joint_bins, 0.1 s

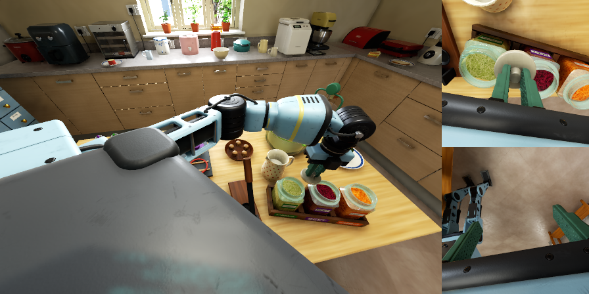R joints 17 103 9 116 -67 107 -151, 285 -460 351, -23 0 -97, 0 -100 0, 110. L joints 96 6 -85 66 -98 91 -84, 535 10 188, -2 0 -100, 60 -80 -1, 17. Torso joints 494. Base. Head 42 46. Camera 105 54 619, 52 46 -72, 67 -74 0

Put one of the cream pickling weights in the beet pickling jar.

128 128 128 128 128 128 128 255 129 118 127 117 127 127 126 23 128 128 128 128 128 128
